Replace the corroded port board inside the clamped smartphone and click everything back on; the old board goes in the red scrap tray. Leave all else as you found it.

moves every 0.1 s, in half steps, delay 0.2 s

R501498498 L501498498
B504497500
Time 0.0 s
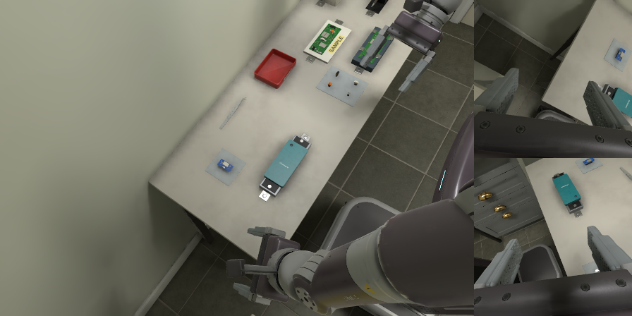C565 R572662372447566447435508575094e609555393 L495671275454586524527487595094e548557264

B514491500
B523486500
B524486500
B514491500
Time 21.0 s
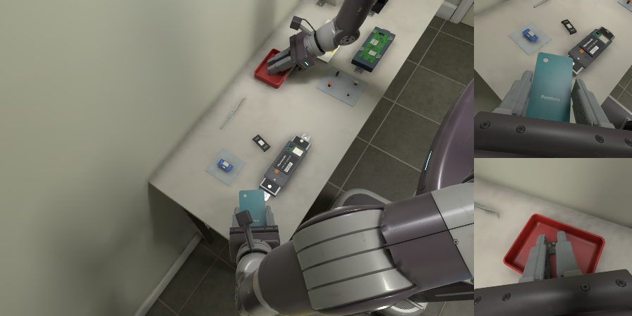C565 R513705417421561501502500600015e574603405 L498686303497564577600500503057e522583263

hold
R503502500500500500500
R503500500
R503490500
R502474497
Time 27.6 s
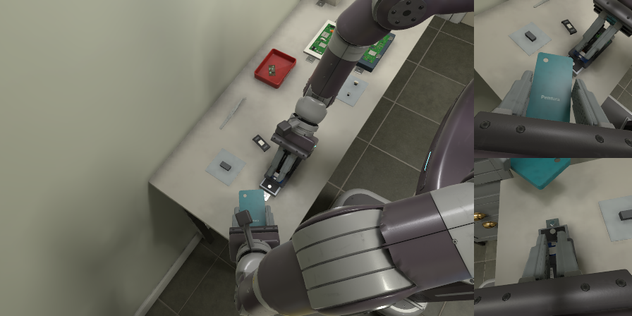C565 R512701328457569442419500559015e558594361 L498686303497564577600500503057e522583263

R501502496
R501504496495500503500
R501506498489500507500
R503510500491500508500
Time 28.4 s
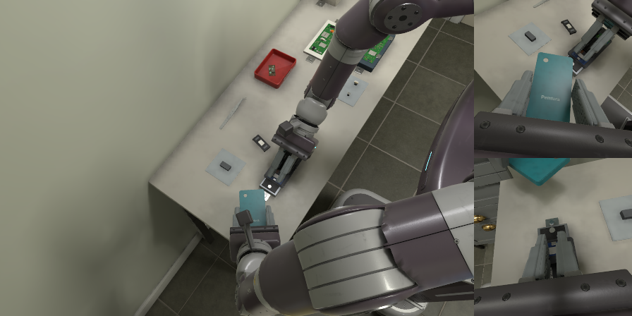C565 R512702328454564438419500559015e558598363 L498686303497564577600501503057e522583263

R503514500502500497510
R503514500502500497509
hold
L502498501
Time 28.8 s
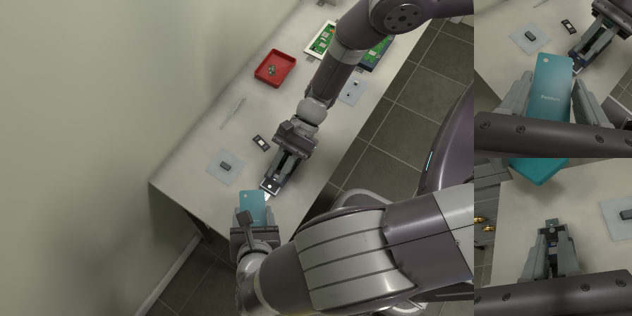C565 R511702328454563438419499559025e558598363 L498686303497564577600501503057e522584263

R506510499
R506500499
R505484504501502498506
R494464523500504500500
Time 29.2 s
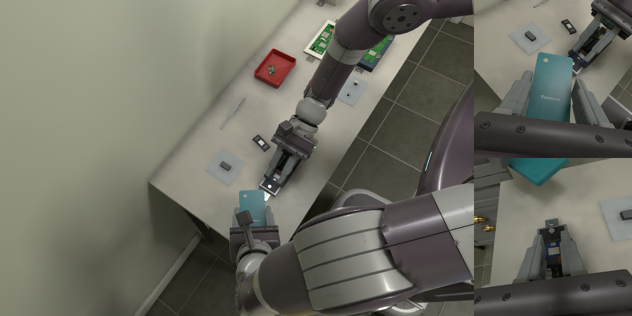C565 R512702328455564438419500559024e558598363 L498686303497564577600501503057e522584263

R486452550500508500524
R477468574500520500500
R472492587500530500514
R472512587501530498500
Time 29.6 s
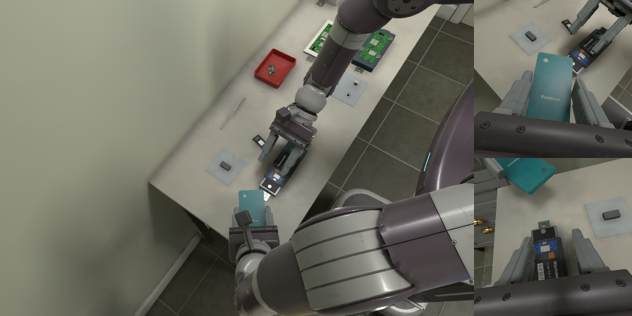C565 R508695338450564442424500565054e560592368 L498686303497564577600501503057e522583263

R475524577501524498500
R483526553500514500500
R491522531
R497514513502502501500
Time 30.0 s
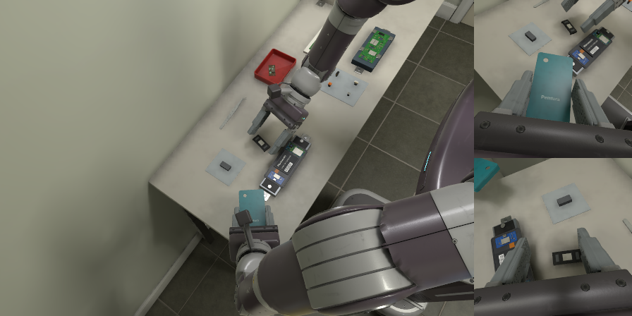C565 R503699353442565451436501577068e560596376 L498686303497564577600500503057e522583263

hold
hold
hold
R503504500500500500495
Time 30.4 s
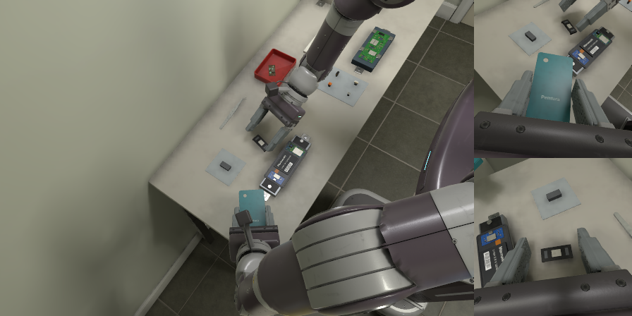C565 R502701355441565452437500577068e560598377 L498686303497564577600500503057e522583263

R503512502500500500492
R503516502
R503518500
R503516500
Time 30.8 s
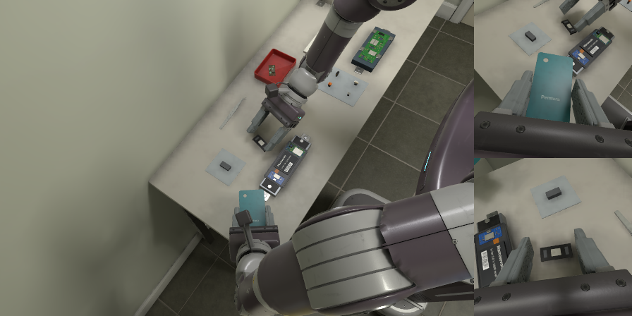C565 R503703355441565452437500577060e560600377 L498686303497564577600500503057e522583263

R503512500
R502504501499500502500
R502500501
hold
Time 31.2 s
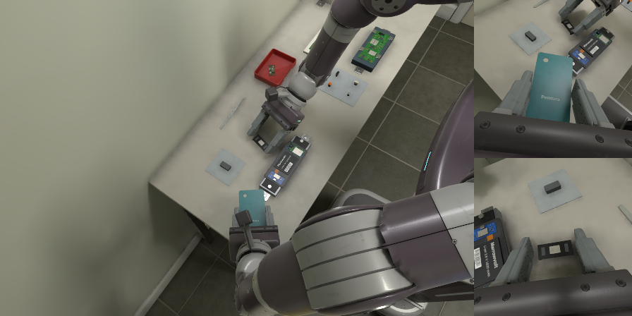C565 R503706355441564451437500577060e560603377 L498686303497564577600500503057e522583263

R503498500500500500460
R503498500500500500460
R503498500500500500460
R503498500500500500490
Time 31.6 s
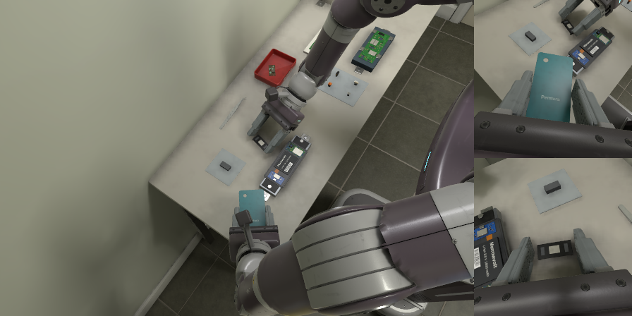C565 R503706355441564451437500577049e560603377 L498686303497564577600500503057e522583263

R503498500500500500490
R502498501502500501490
hold
hold
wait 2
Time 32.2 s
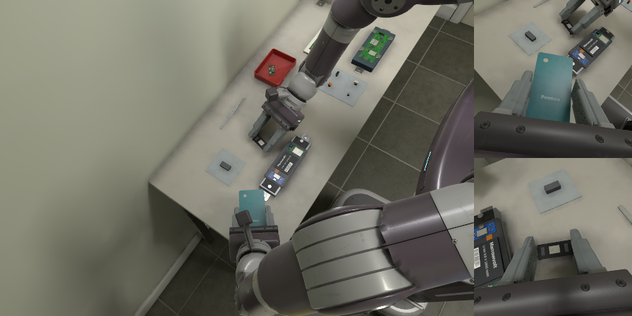C565 R502706355441564452437500577049e560603377 L498686303497564577600500503057e522583263

R503484500
R505468497
R510450480500496500500
R516440457498492499500
R524452427498482499500
R533478404500470500500
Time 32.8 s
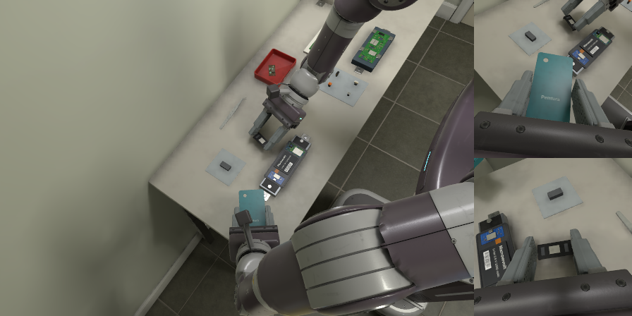C565 R504698352441564451436499576049e561594374 L498686303497564577600500503057e522583263

R534496402499468502500
R531506415497474500500
R522516446497484500500
R513522474500492500500
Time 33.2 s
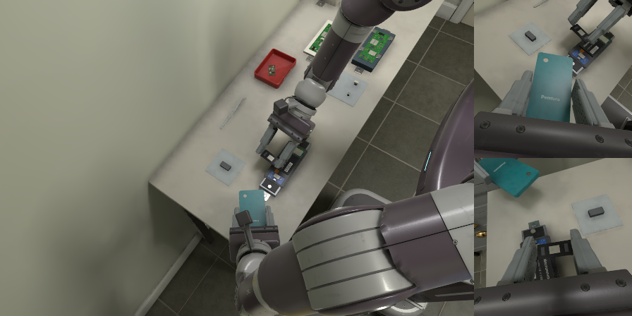C565 R509694333452565441423500563049e560591364 L498686303497564577600500503057e522583263

R506514492
hold
hold
R502506501
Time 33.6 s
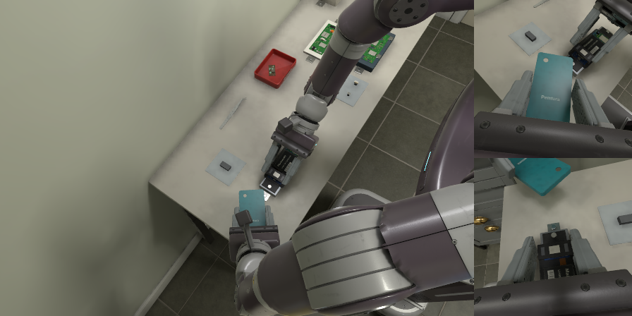C565 R511698328455564438419500559049e559594362 L498686303497564577600500503057e522583263

R502512501499500502500
R502512501
R502510501
R504512501
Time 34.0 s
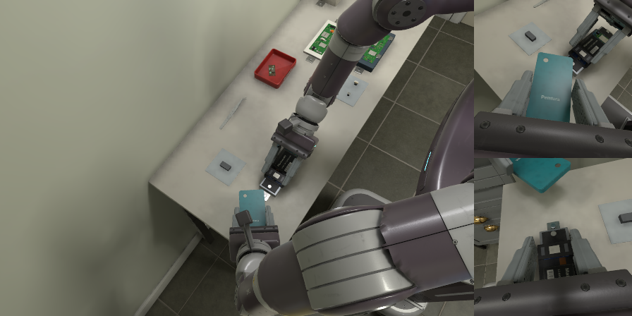C565 R511700328455564438419500559049e559596363 L498686303497564577600500503057e522583263

R503514500
R504520501
R503522500
R503522500
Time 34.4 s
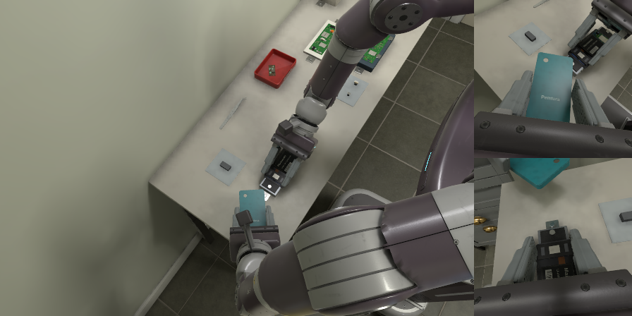C565 R511701328454563437419500559049e558598363 L498686303497564577600501503057e522583263

hold
hold
R503508500
R503498500
R503494500
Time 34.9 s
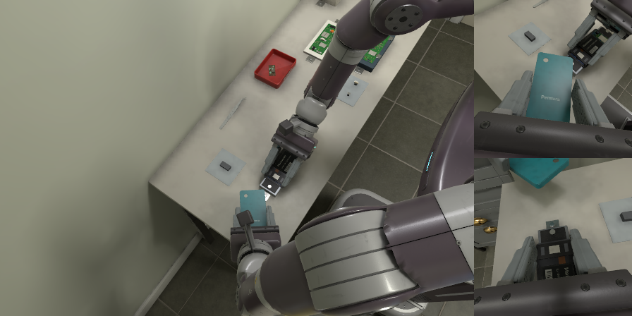C565 R511701328454562437419500559049e558599363 L498686303497564577600501503057e522584263

hold
hold
hold
R504494501500500500513
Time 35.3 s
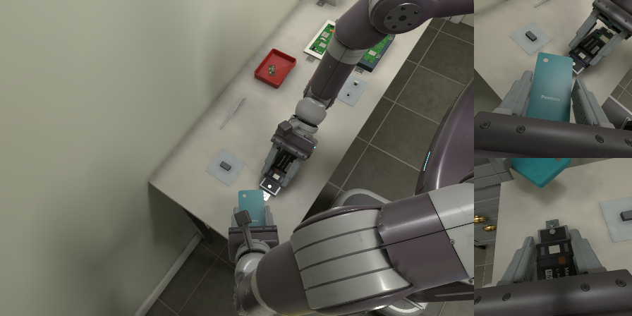C565 R511701328455564438419500559049e559598363 L498686303497564577600500503057e522583263

hold
hold
hold
R502498501
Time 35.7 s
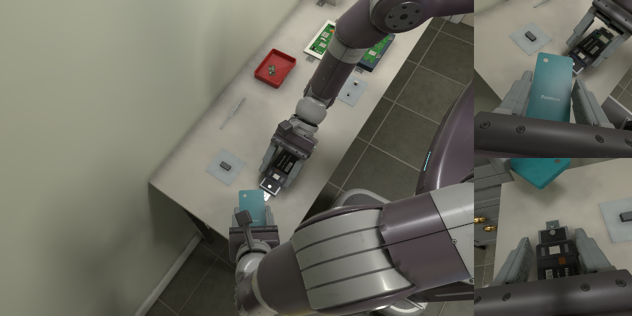C565 R511700328455564438419500559062e559597363 L498686303497564577600500503057e522583263

R502488501
R506474505 L503498502
R518458522 L510500510500504500500
R531446542500502500507 L519502525500512500500
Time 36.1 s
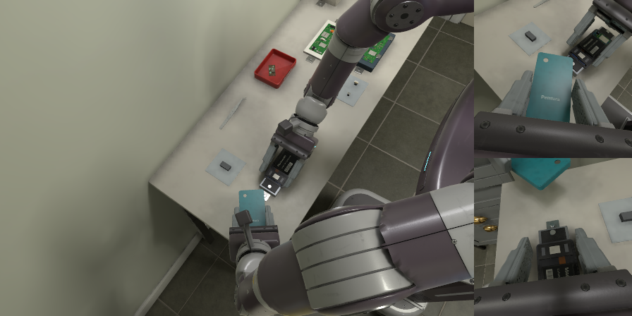C565 R511699328455564438419500559062e559594363 L498686303497564577600500503057e522583263

R542450563500506500500 L529504544500522500500
R548462578501512498508 L538506558500532500500
R553474588502514497500 L542506563500536500500
R553480591502516497508 L543508565500536500500
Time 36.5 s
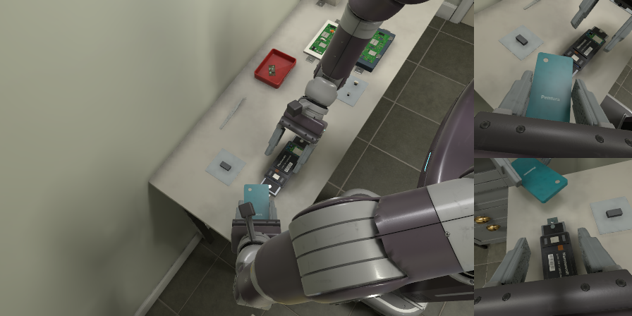C565 R518689338452564440421500562077e565584372 L502687310507564576600500491057e520585270

R553482591502518497500 L543508565500534500500
R553482591502518497507e536474564 L542508563500534500500e498508534
R550484585502516497500 L542508563500536500500
R543486575502514497500 L542510563500536500500
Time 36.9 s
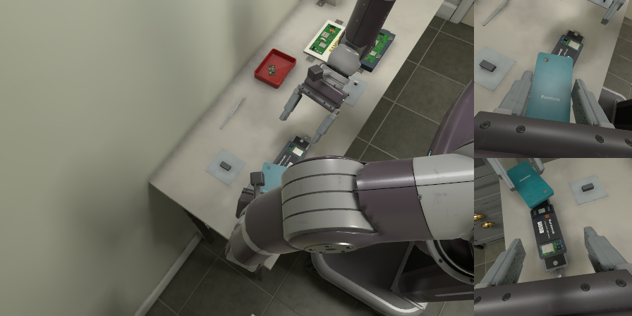C565 R529685358447566447430500571092e573577385 L511689324527564572594500465057e519587282

R533492554501510498500 L540518559500528500500
R521494535501506498500 L533526552500520500500
R512496514 L523528536500510500500
L512522520
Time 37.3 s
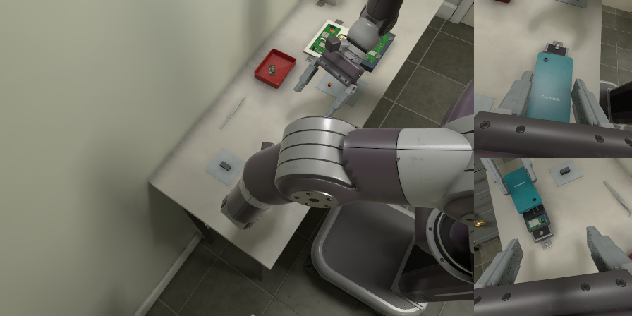C565 R537682372443567453436500577092e580574394 L519693337543565563583499444057e519592294

L504512508502500501500
hold
L501498498
hold
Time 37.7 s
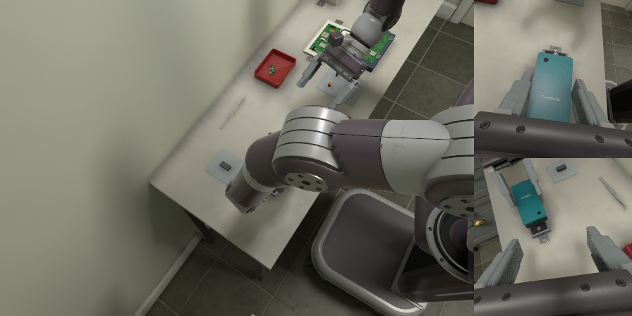C565 R538682373443568453437500578092e580574394 L521697341545564562581499442057e519595297

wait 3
L501500498
hold
L501498498
hold
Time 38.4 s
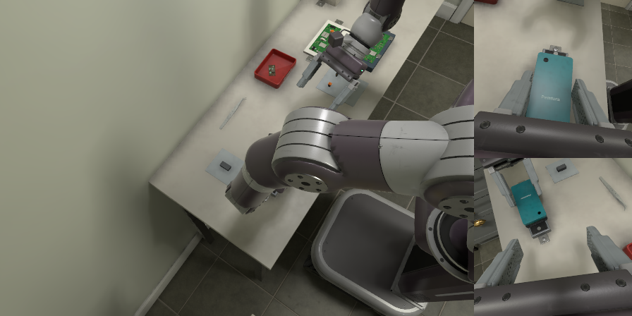C565 R538682373443568453437500578092e580574394 L521697341545564562581500442057e519595297

hold
L501506498
L501514498
L501516498
L503516500500500503500
L503514500
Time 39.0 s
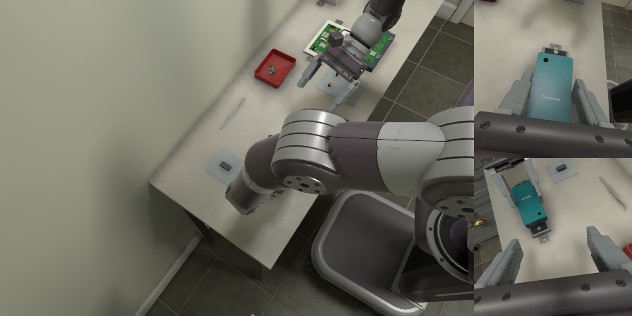C565 R538682373443568453437500578092e580574394 L521699341545564562581499442057e518598297

L501518498
L501520498
hold
hold
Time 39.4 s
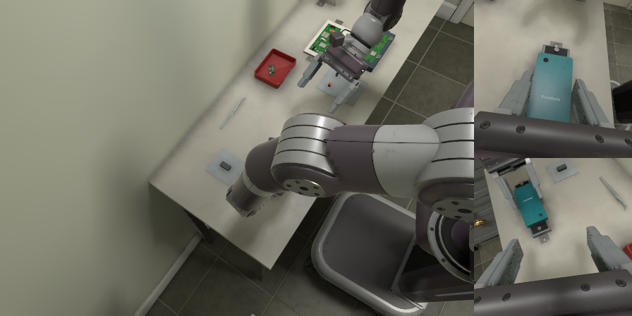C565 R538682373443568453437500578092e580574394 L521701341545563563581501442058e518599297

L503504500
L503496500
L503494500
hold
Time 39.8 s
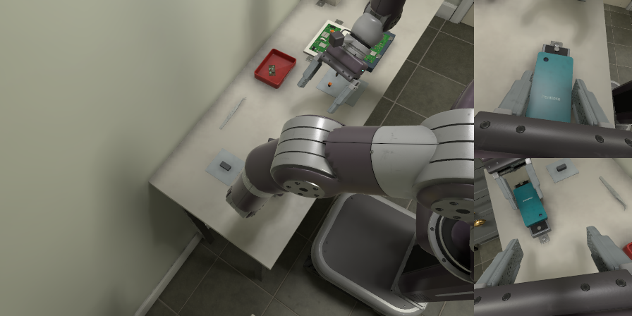C565 R538682373443568453437500578092e580574394 L521701341545564563581500442057e518598297

hold
hold
L501494498500500500517
hold
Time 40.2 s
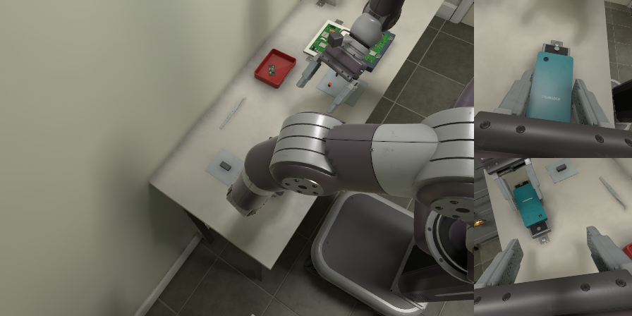C565 R538682373443568453437500578092e580574394 L521701341544565562581500442057e519598297

hold
hold
L503498500
L503488500
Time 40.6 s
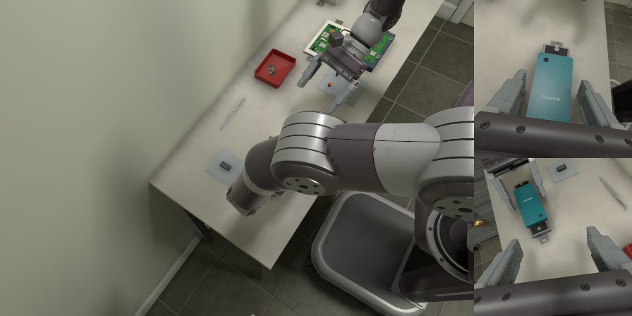C565 R538682373443568453437500578092e580574394 L521700341544565562581500442074e518598297

L500476497
L493460487
L485444473500498500510
L478442454498486499500
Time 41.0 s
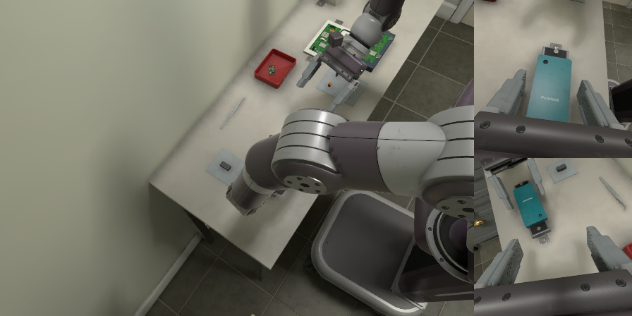C565 R538682373443568453437500578092e580574394 L521697340544565562581500442074e519593296

L471448436497476500509
L471456434496474502500
L473462441496476502503
L482472458497482500500
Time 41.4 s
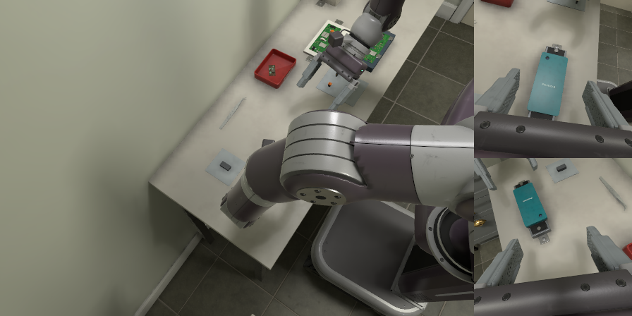C565 R538682373443568453437500577092e580574394 L515685330536566566588500452091e521582285

L490482474498488499500
L496492486500494500500
hold
hold
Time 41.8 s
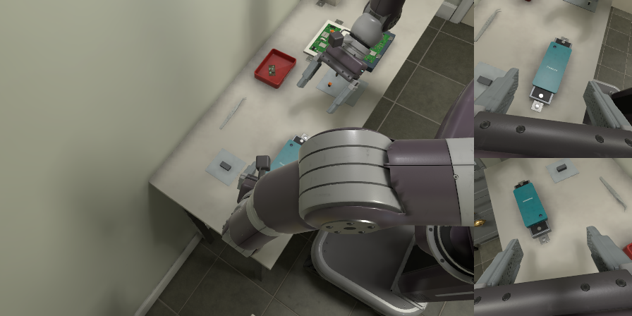C565 R538682373443568453437500578092e580574394 L512680322528567569593500463094e523578280

hold
hold
hold
hold
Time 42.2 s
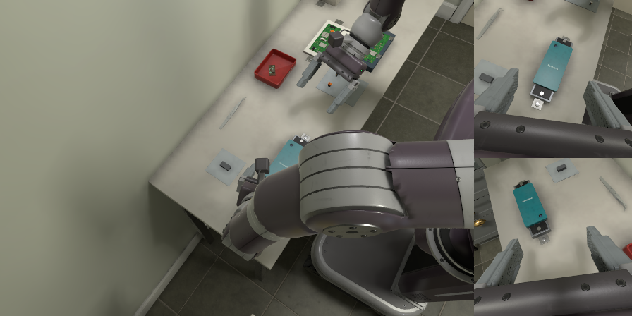C565 R538682373443568453437500578092e580574394 L512680321527567569593500463094e523578279

hold
hold
hold
hold
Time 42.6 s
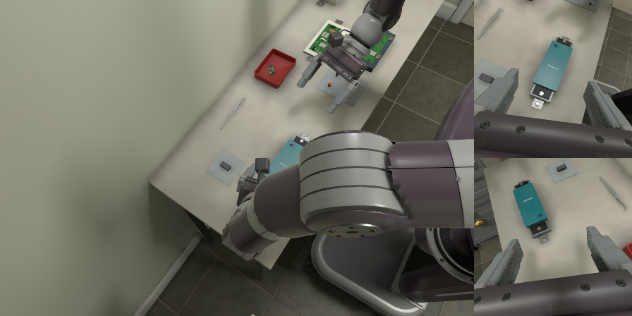C565 R538682373443568453437500578092e580574394 L512680321527567569593500463094e523578279

done
